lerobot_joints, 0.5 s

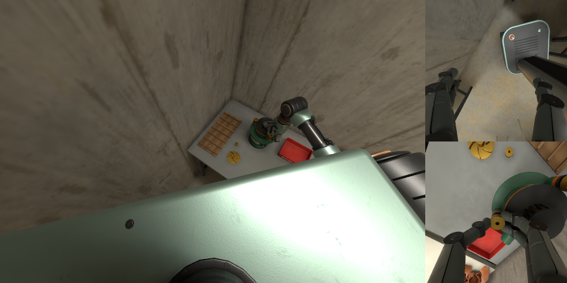R joints -6 38 105 38 -96 17, 388 -407 193, 0 0 -100, 99 -14 0, 14, tips 0 -16 145, 12 16 146, -12 15 146. L joints -58 10 116 6 -58 80, 70 274 54, 0 0 -100, -27 -96 0, 126, tips 0 75 146, 12 -74 147, -12 -74 147. Torso joints 907. Base. Camera 111 -16 867, 42 -10 -90, -23 -97 0
{"right_j1.pos": -6.1, "right_j2.pos": 38.1, "right_j3.pos": 104.5, "right_j4.pos": 37.8, "right_j5.pos": -95.6, "right_j6.pos": 17.2, "right_grip.pos": 11, "right_thumb_x.pos": 0.0, "right_thumb_y.pos": -15.9, "right_thumb_z.pos": 144.9, "right_index_x.pos": 11.5, "right_index_y.pos": 15.8, "right_index_z.pos": 146.3, "right_middle_x.pos": -11.5, "right_middle_y.pos": 15.2, "right_middle_z.pos": 145.9, "left_j1.pos": -57.7, "left_j2.pos": 10.1, "left_j3.pos": 115.5, "left_j4.pos": 6.3, "left_j5.pos": -57.6, "left_j6.pos": 79.6, "left_grip.pos": 100, "left_thumb_x.pos": 0.0, "left_thumb_y.pos": 75.0, "left_thumb_z.pos": 145.5, "left_index_x.pos": 11.5, "left_index_y.pos": -73.6, "left_index_z.pos": 146.7, "left_middle_x.pos": -11.5, "left_middle_y.pos": -73.9, "left_middle_z.pos": 146.8, "t1.pos": 906.5, "forward.pos": 0.0, "left.pos": 0.0, "turn_left.pos": 0.0}

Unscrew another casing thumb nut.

{"right_j1.pos": -6.2, "right_j2.pos": 38.5, "right_j3.pos": 104.5, "right_j4.pos": 38.2, "right_j5.pos": -95.1, "right_j6.pos": -48.8, "right_grip.pos": 0, "right_thumb_x.pos": 0.0, "right_thumb_y.pos": 0.0, "right_thumb_z.pos": 137.9, "right_index_x.pos": 11.5, "right_index_y.pos": 2.1, "right_index_z.pos": 141.2, "right_middle_x.pos": -11.5, "right_middle_y.pos": 4.4, "right_middle_z.pos": 142.1, "left_j1.pos": -57.7, "left_j2.pos": 10.2, "left_j3.pos": 115.5, "left_j4.pos": 6.4, "left_j5.pos": -57.6, "left_j6.pos": 79.6, "left_grip.pos": 100, "left_thumb_x.pos": 0.0, "left_thumb_y.pos": 75.2, "left_thumb_z.pos": 145.4, "left_index_x.pos": 11.5, "left_index_y.pos": -74.1, "left_index_z.pos": 146.5, "left_middle_x.pos": -11.5, "left_middle_y.pos": -74.0, "left_middle_z.pos": 146.7, "t1.pos": 906.5, "forward.pos": 0.0, "left.pos": 0.0, "turn_left.pos": 0.0}
